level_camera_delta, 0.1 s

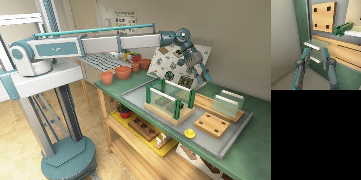R 312 329 653, 42 76 -49, -52 65 56, 28. Base. Camera 1343, -2 49 87, 100 4 0

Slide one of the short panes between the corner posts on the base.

R532502484524542474503 B500500500
